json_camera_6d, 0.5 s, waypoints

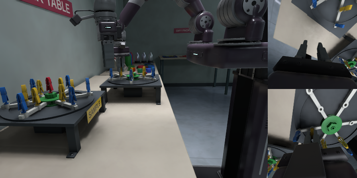R -74 -109 893, 2 96 26, 90 -13 42, 11. L -82 -83 523, 4 96 27, -29 -25 92, 36. Base. Camera 291, -3 -96 -27
{"right": {"position": [-0.074, -0.109, 0.893], "rotation": [-0.441, -0.227, 0.868, 0.897, -0.134, 0.420], "gripper": 0.011}, "left": {"position": [-0.082, -0.083, 0.523], "rotation": [-0.955, 0.115, -0.274, -0.295, -0.245, 0.924], "gripper": 0.036}, "base": [0.000, 0.000, 0.000]}

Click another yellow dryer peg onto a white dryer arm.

{"right": {"position": [-0.074, -0.110, 0.893], "rotation": [-0.441, -0.227, 0.868, 0.897, -0.134, 0.421], "gripper": 0.034}, "left": {"position": [-0.082, -0.083, 0.523], "rotation": [-0.955, 0.115, -0.274, -0.295, -0.246, 0.923], "gripper": 0.036}, "base": [0.000, 0.000, 0.000]}
